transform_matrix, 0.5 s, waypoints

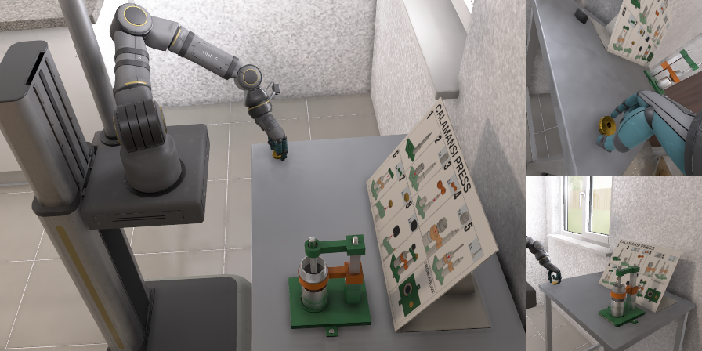R 358 143 836, 0 0 -100, 50 -87 0, 24, tips 13 14 104, 13 65 106, 5 36 62. Base. Camera 383 -985 1896, -4 70 -71, 100 -1 -8
matrix: 0.866 0.500 -0.003 0.358 0.500 -0.866 -0.004 0.143 -0.004 0.002 -1.000 0.836; gripper: 0.024; thumb: 0.013 0.014 0.104; index: 0.013 0.065 0.106; middle: 0.005 0.036 0.062
base: 0.000 0.000 0.000

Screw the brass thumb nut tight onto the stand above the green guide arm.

matrix: 0.866 0.500 -0.002 0.358 0.500 -0.866 -0.002 0.143 -0.003 0.001 -1.000 0.834; gripper: 0.016; thumb: 0.013 0.019 0.105; index: 0.013 0.058 0.106
